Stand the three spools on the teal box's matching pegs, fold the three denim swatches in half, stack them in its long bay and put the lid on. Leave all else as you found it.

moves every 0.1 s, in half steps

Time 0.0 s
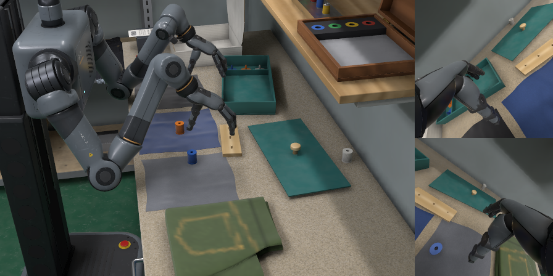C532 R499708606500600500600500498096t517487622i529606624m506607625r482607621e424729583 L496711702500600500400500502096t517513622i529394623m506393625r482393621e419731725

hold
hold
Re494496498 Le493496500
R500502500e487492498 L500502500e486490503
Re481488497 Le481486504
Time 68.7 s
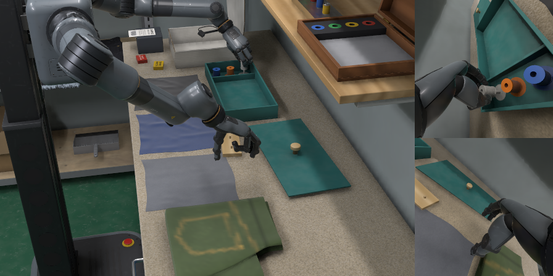C532 R516717585500600500598500519080t517498623i528595625m506595625r487540567e435620530 L533733771535592520449501586022t517471623i525433624m506432624r487458557e421670765

L500524500
L500522500
L500522500
L498520499
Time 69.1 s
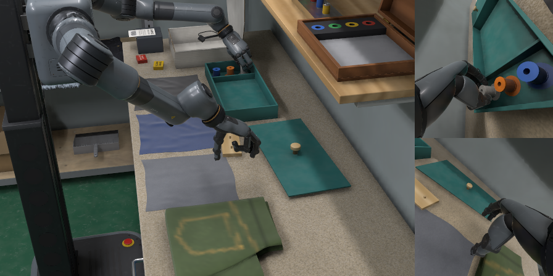C532 R516717585500600500598500519080t517498623i528595625m506595625r487540567e435620530 L533738771535592520449501586022t517471623i525433624m506432624r487458557e423672763

L498512499
hold
hold
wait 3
Re495510497
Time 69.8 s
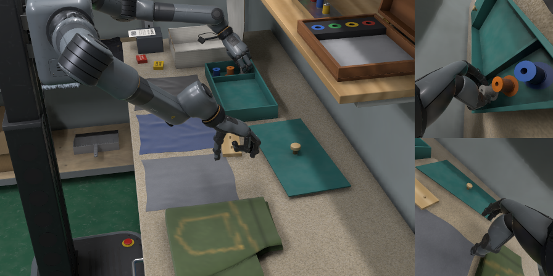C532 R516717585500600500598500519080t517498623i528595625m506595625r487540567e435620530 L532740771535592520449501586022t517471623i525433624m506432624r487458557e423672763

hold
Re492510495
hold
Re492518497
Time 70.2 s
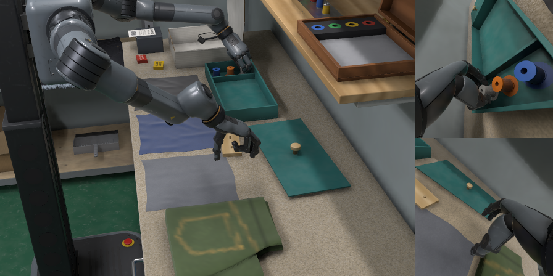C532 R516717585500600500598500519080t517498623i528595625m506595625r487540567e434622530 L532740771535592520449501586022t517471623i525433624m506432624r487458557e423672763

Re489522495
R498500499e489524495
Re489524495
Re484532492
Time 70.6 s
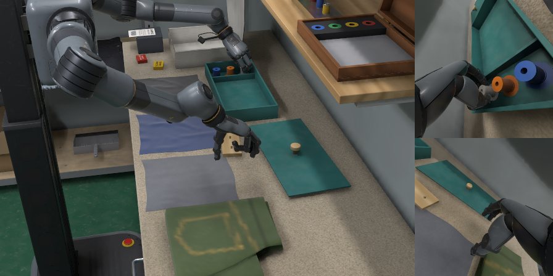C532 R516717586500600500598500520080t517498623i528595625m506595625r487540567e431627528 L532740771535592520449501586022t517471623i525433624m506432624r487458557e423673763

Re481542492
Re477550492
R500500500e476558494
Re469572496
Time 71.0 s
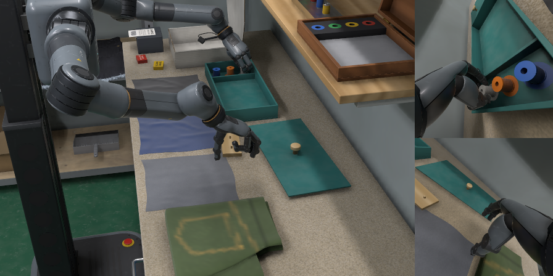C532 R516717585500600500598500520080t517498623i528595625m506595625r487540567e426638526 L532740771535592520449501586022t517471623i525433624m506432624r487458557e423672763

Re467584502
Re468584508
Re470588516
R501498503e470592523
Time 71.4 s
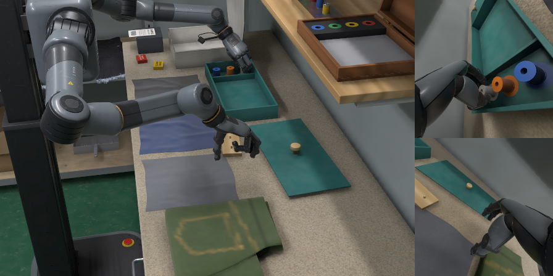C532 R516717585500600500598500520080t517498623i528595625m506595625r487540567e419656528 L532740771535592520449501586022t517471623i525433624m506432624r487458557e423672763

Re474594533
R502500501e475592541
R502500501e483576541
Re491540525
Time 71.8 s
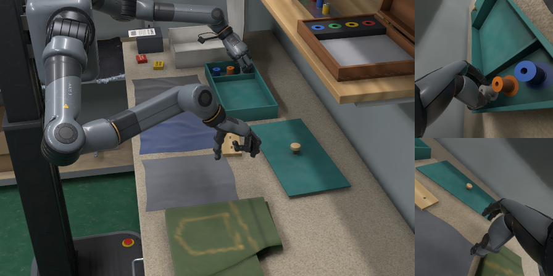C532 R516717585500600500598500520080t517498623i528595625m506595625r487540567e413675536 L532740771535592520449501586022t517471623i525433624m506432624r487458557e423672763

hold
hold
Lt500490497r500499500
hold
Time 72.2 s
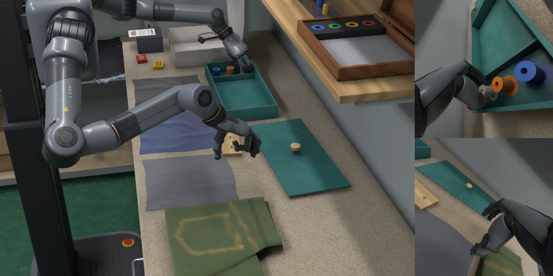C532 R516717585500600500598500520080t517498623i528595625m506595625r487540567e413677537 L532740771535592520449501586022t517471623i525433624m506432624r486457557e423672763

Lt500495499i500502500m500503500
Lt501500500i500500501m500501500r500501500
Lt500501500i500499500m500499500
Lt500502500i500498499m500499499
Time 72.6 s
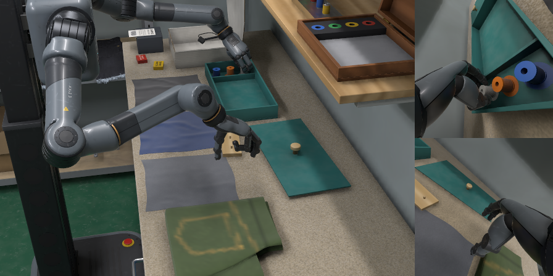C532 R516717585500600500598500520080t517498623i528595625m506595625r487540567e413677537 L532740771535592520449501586025t517473623i525432624m506431624r487458557e423672763

Lt500502500i500498499m500498499
Lt500503500i500497500m500497500
Lm500497500
Lt500504500r500501504
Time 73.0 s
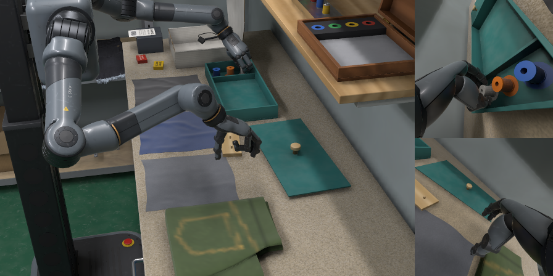C532 R516717585500600500598500520080t517498623i528595625m506595625r487540567e413677537 L532740771535592520449501586031t517476623i526429624m506428624r487458557e423672763

Li500499500m500499500r500501505
Lt500503500i500499500r500500506
Lm500500501r500501506
hold
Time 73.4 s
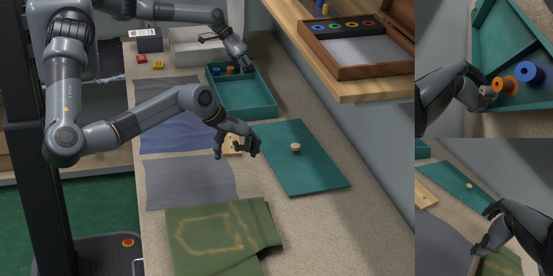C532 R516717585500600500598500520080t517498623i528595625m506595625r487540567e413677537 L532740771535592520449501586034t517478623i526428624m506427624r487460564e423672763

L500488500t500502501
L500466500
L499448494
L497436483
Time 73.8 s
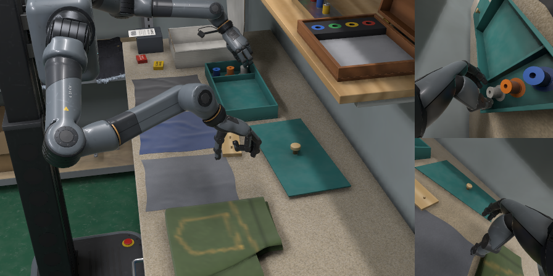C532 R516717585500600500598500520080t517498623i528595625m506595625r487540567e413677537 L532732770535592520449501586036t517480624i526428624m506427625r487460566e421670765

L492436461i500499501r500500501
L486446431500498500500
L481462409498490503500t500505500i501495500m500495500
L479476400496482507500t500510500i501490500m500489500
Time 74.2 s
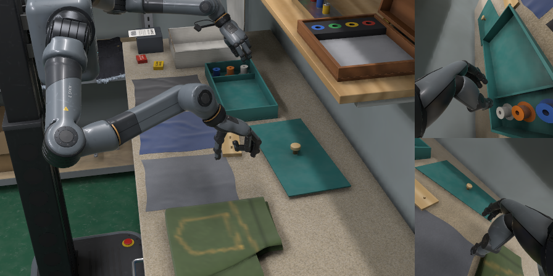C532 R516717585500600500598500520080t517498623i528595625m506595625r487540567e413677537 L529722757533592521446500584038t517481624i526426625m506426625r487460567e414668769

L477490396493476507500t500515500i501485500m500484500
L477500396492472509500t500517500i502483500m500483500
L480500396492470509500
L479500398490470508500
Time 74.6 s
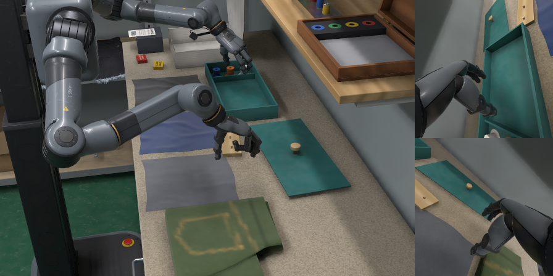C532 R516717585500600500598500520080t517498623i528595625m506595625r487540567e413677537 L524720731522595522428500570077t517500624i528406625m506406625r487460567e412673767

L478502395490468508500
L477502396490468508500
L476502398491470506500
L477500396491470506500
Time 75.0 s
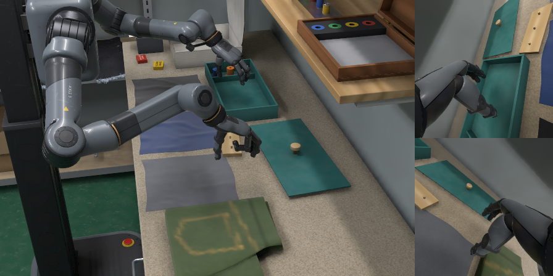C532 R516717585500600500598500520080t517498623i528595625m506595625r487540567e413677537 L518721708511598519414500551079t517501624i528406625m506406625r487460567e414683758

L479502398491472506500
L477504396491474503500
L477504396491474503500
L477506396491474503500
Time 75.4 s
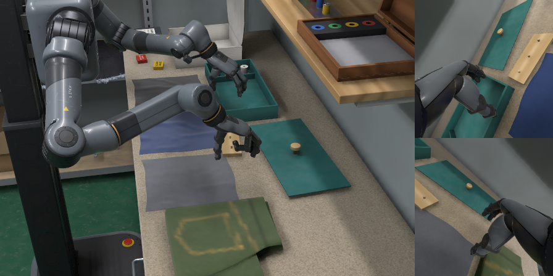C532 R516717585500600500598500520080t517498623i528595625m506595625r487540567e413677537 L513721686505599513405500532079t517501624i528406625m506406625r487460567e419693745

L479508398492476502500
L477508396492478502500
L478508399494480501500
L478510399494480501500e520514429
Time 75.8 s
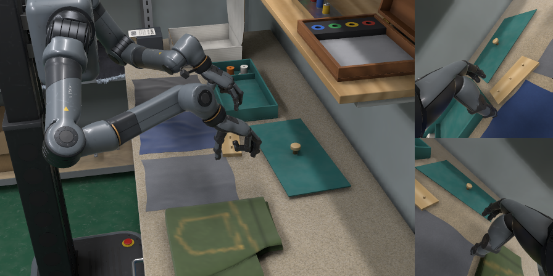C532 R516717585500600500598500520080t517498623i528595625m506595625r487540567e413677537 L508723663502600509401500515079t517501624i528406625m506406625r487460567e422699728

R493506496500502500500 L479510398493480500500e530504440
R483516486501506498500 L479510398493480500500e545488453
R469530475501508498500 L476510398493480500500e545484450
R453546466500508500500 L476510398493480500500e526492431
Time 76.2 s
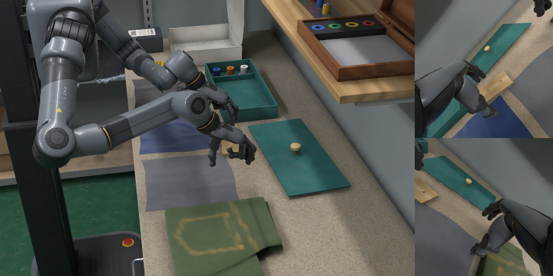C532 R512720582500600500599500516080t517498623i528595625m506595625r487540567e407677537 L504725643501600504400501501079t517501624i528406625m506406625r487460567e431697716

R439554465500508500500 L467518404494482498500e505502424
R432556469501508498500 L452528413496484499500e491506437
R425556479 L435538436496490499500e492504468
R422554487 L422550463e482508498
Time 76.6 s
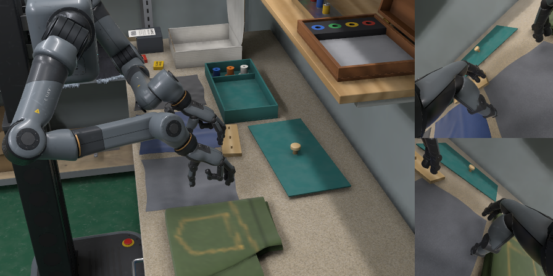C532 R496734575501600501599499511080t517498623i528595625m506595625r487540567e389677540 L491732623501600501401501489079t517501624i528406625m506406625r487460567e431698703

R431550493 L423556483497498501500e471516507
R449546498 L433554492
R469542499 L456548495
R487534498 L481540497
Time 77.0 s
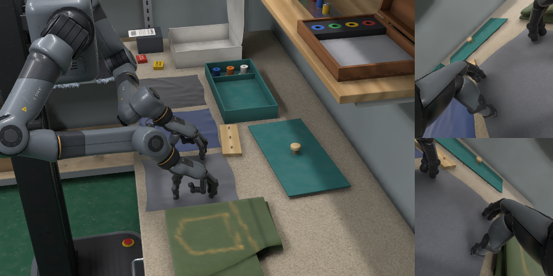C532 R486744574501600500599499511080t517498623i528595625m506595625r487540567e378676545 L479743621501600500401501488079t517501624i528406625m506406625r487460567e424701705

R498522499 L497526501
R502510501 L502510501
Lm500499500
Rt501502500 L502508501502500501500t500500499
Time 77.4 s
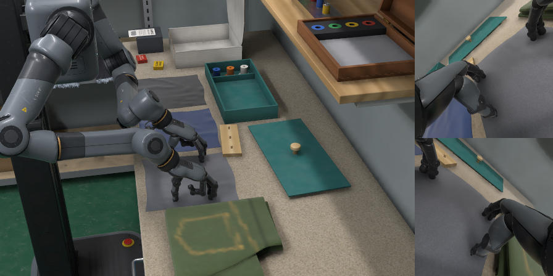C532 R486745574502600500599498511081t516497623i528595625m506594624r487540567e378677546 L479745621501600500401501488080t517501624i528406625m506405625r487460567e424702704

hold
Rt501503500i500499500m500499500 L503508502t500496500i500504500m500504500
R504510501500500500500t501515502i499493501m500493500r500500499 L508508503500500500500t500488501i500506500m500507500r500500499
R510508499t501526501i499487501m500487500r500500497 L511508502t501476501i499512501m500513500r500500497
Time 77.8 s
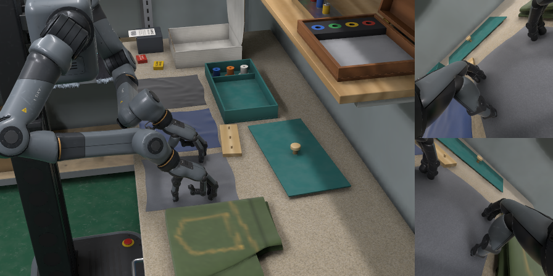C532 R486745574502600500599498511077t516497623i528591625m506592624r487540566e378677546 L479745621501600500401501488076t516501623i527410625m506408624r487460566e424702704

R512508500t502537499i499484501m500483499 L513508502t502465498i499515500m500518499
R513510499t502535498i499486500r500500497 L515508503t502466497i499513499m500516498r500500497
R516512498t503532495i499487498m500490498r500500497 L518510505t503469495i499513498m500512498r500500497
R517512499t503531493i499486497m500489498r500500497 L519510503t503474493i499514497m500513497r500500497
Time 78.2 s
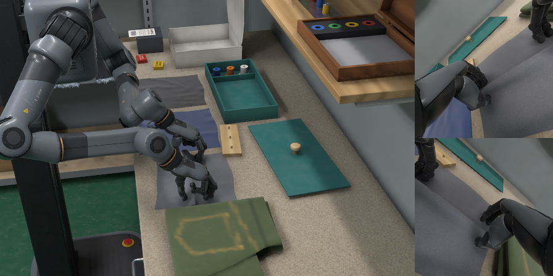C532 R488744574501600500599499511036t516521623i526574624m506574623r487540562e380677545 L481745621501600499401501488024t518467621i526427624m506427622r487460562e425701704

R519510500t503525493i499488497m500489498r500500497 L517506504t501489497i499511499m500510499r500500497
R516508501t502515496m500491499r500500497 L512504503t500498500i500506500m500505500r500500499
R510504499t500499501i500497501m500495501 L509504504t499510503i500499501m500497502r500500502
R507502500t499495503r500501498 L508502505t498514504i500496502m500496503r500500505
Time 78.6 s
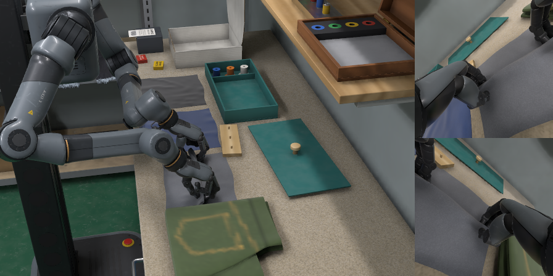C532 R491745575502600500599498511007t518539619i525562622m506564622r487540559e382679545 L483745621502600500401502489014t518465621i525435623m506433623r487460562e425701704

R510502499t499494503m500500502 L511502505t498514504i501494502m500496503r500500506
R512504500t500501501i500498501m500497500r500501499 L514502504t499506502i500496501m500499501
R512504500t500502500r500501499 L514504504501500503500t500494500i500501500m500502500r500499501
R511504498t501511497i499493498m500493498r500501500 L512504503t501482495i499508498m500507497r500500498
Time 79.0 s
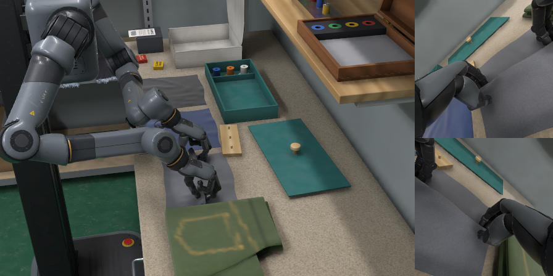C532 R492744575502600500599498511008t518536621i525561624m506561623r487542557e384680545 L485745622501600499401501489022t517471623i525433624m506432624r487460566e426700704

R513506499t502520493i499490497m500490497r500501500 L514504504t502472490i499513496m500512495r500500497
R514506500t502521492i499490497m500490497 L515504503t503475490i499513497m500511496r500500497
R513504502t502519492i499490497m500493497r500501499 L512502500t502486494m500507498r500500497
R512504500t502518492i499489496m500493497 L509500501m500506499r500500497
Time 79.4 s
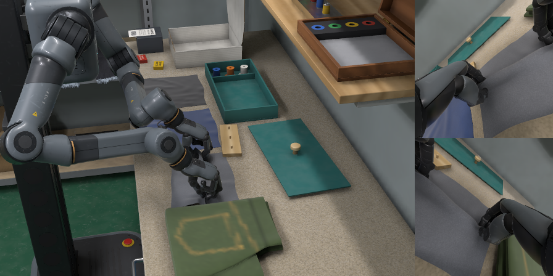C532 R494745575502600500599498511000t518542620i525558623m506554621r486543557e386681545 L487745622501600500401501489000t518455619i525440623m506442621r487460562e427700703

Rt502518492i499489496 L506502502t502486494i499509497m500506498r500500497
Li499510497m500506498r500500497
Ri499489496m500493497 Lt502485494i499511497m500507498
Rt502520491i499488496m500492497 Lr500499498
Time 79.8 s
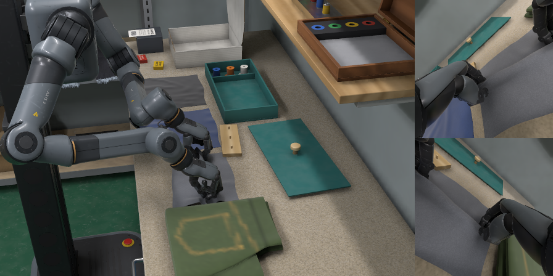C532 R495745575502600500599498511000t518542620i524557623m506554621r486543556e386681545 L488745622501600500401501489000t518454619i525440624m506443622r487460559e427700703

L503504502t502484493i499512496m500507497r500499498
Ri499488496m500492497 Lt502483492i499513495m500508496
Rt503521491 Lr500499499
Ri499488495m500492496
Rt503522490i499487495m500491496 Lm500508497r500499499
R501502498 L501502503
R497490498t503522490 L496488502
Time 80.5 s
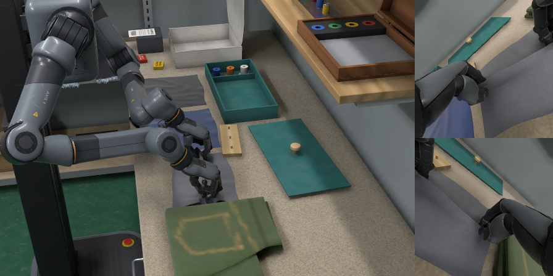C532 R495744576502600500599498511000t518542621i524556624m506553622r486543556e386681545 L488744622501600500401501489000t518454620i525440624m506444622r486458556e427700703

R493472496 L493472500t502483492i499514495e505496503
R492452497t503523489i499486494m500491495 L493452500m500508496e509494501
R496438502500498500500 L498438503501498498500t502482492e510494499
R519432510500496500500 L519432510e517490499
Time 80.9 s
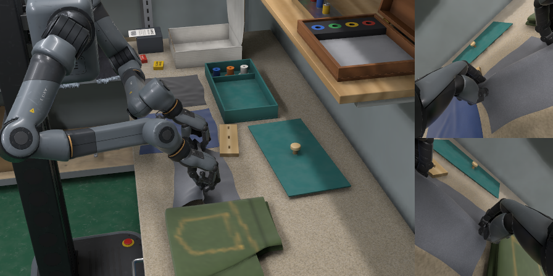C532 R494735575502600500599498512000t518543621i524556624m506553622r486543556e385676542 L487735623501600500401501488000t518454620i525440624m506444622r486458556e429699704

R544432517501494498500 L541432517501498498500t502482491m500509496e526484498
R557436518501494498500 L556434520499496497500i499515495e530482498
R557442518501494498500 L556440520501496496500t502482491
R543452514501494498500 L544452517
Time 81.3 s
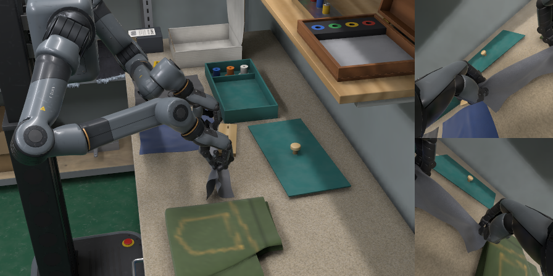C532 R505721580503600501599497516000t518543621i524556624m506553622r486543556e397675537 L498721626503600500401503486000t518454620i525440625m506444623r486458556e435696704

R527466510501496498500 L527468513501498498500i499516494m500510495
R513482506 L512484508t502481490
hold
L500500500
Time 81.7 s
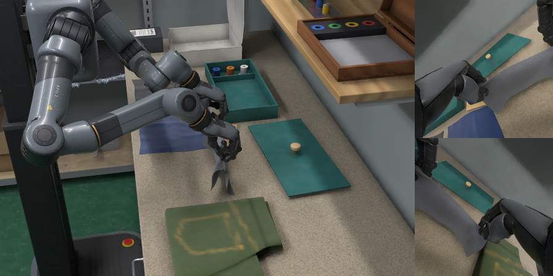C532 R508716581504600502598496518000t518543621i524556624m506553622r486543556e402674536 L501716628504600501401504485000t518454620i525441625m506444623r486458556e437694703

hold
hold
hold
hold
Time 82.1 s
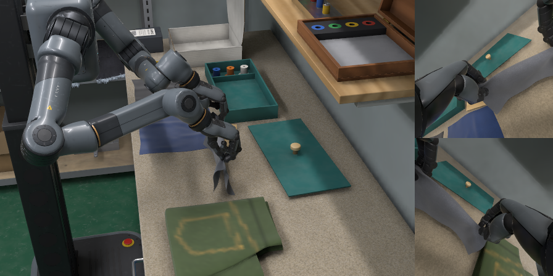C532 R508716581504600502598496518000t518543621i524556624m506553622r486543556e401674536 L501716628504600501401504485000t518454620i525441625m506444623r486458556e437694703

hold
hold
hold
hold
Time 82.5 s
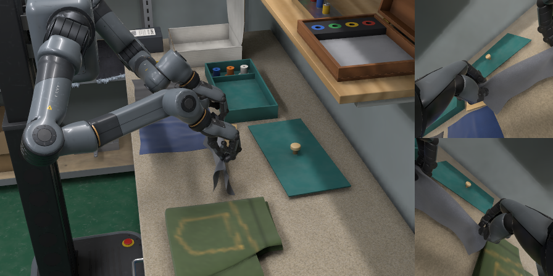C532 R508716581504600502598496518000t518543621i524556624m506553622r486543556e401674536 L501716628504600501401504485000t518454620i525441625m506444623r486458556e437694703

hold
hold
hold
hold
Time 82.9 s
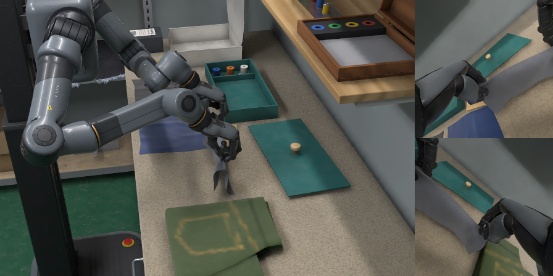C532 R508716581504600502598496518000t518543621i524556624m506553622r486543556e401674536 L501716628504600501401504485000t518454620i525441625m506444623r486458556e437694703

hold
hold
R498500521501498498500 L497500522
R496498546501496498500 L495498547501498498500
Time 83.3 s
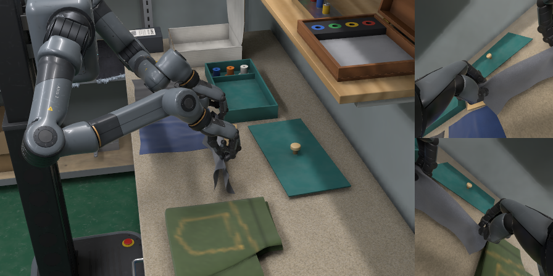C532 R508717584504600502598495519000t518543621i524556624m506553622r486543556e402675536 L501717631504600501401504485000t518454620i525441625m506444623r486458556e436694705

R497496574501494498500 L494498575499496497500
R495496595502494497500 L492498595499496497500e472512575
R495496602502494497500 L490498603501496496500e469508583
R496496605502492497500 L490498603502496497500e462506583
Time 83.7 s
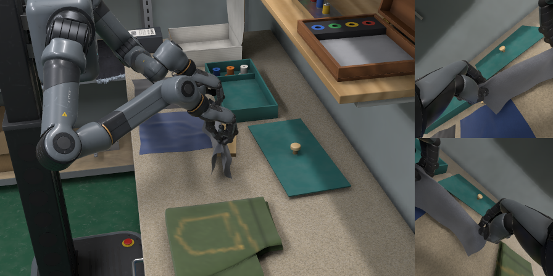C532 R507716604506600504597493523000t517543621i524556624m506553622r486543556e409682541 L499716651507600501402507482000t518454620i525441625m506444623r486458556e430697720

R494498604502492497500 L490498603502496497500e457502577
R494498604502492497500 L491498604502494497500e452496576
R494496604504492498500 L491498604e449492574
R494496604504492498500 L490498603501496498500e446488572
